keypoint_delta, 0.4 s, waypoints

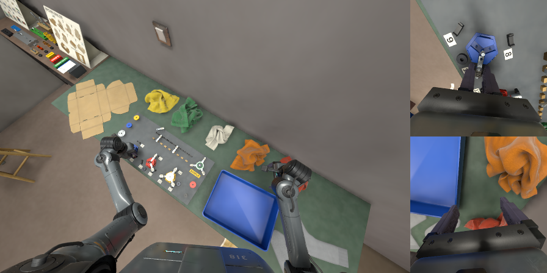R 339 725 62, 0 100 0, 7 0 100, 94. L -446 828 203, 0 100 0, 90 0 44, 21. Base. Camera 869, 0 93 36, 100 0 0

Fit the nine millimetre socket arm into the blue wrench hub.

L519467503497501505503501494 B500500500
